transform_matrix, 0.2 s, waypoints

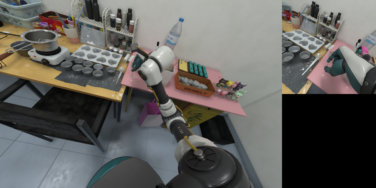R 568 -339 98, 33 20 -92, 81 -55 17, 6, tips 15 32 125, 16 62 125, 6 44 74, -10 40 66, -21 39 59. Base. Head -38 36. Camera 229 -57 430, 39 -49 -78, -57 -79 21
matrix: 0.477 0.814 0.332 0.568 0.808 -0.555 0.199 -0.339 0.346 0.174 -0.922 0.098; gripper: 0.006; thumb: 0.015 0.032 0.125; index: 0.016 0.062 0.125; middle: 0.006 0.044 0.074; ring: -0.010 0.040 0.066; little: -0.021 0.039 0.059
base: 0.000 0.000 0.000
head: -0.661 0.628

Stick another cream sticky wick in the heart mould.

matrix: 0.350 0.901 0.256 0.574 0.896 -0.402 0.189 -0.341 0.273 0.163 -0.948 0.097; thumb: 0.015 0.031 0.125; index: 0.016 0.062 0.126
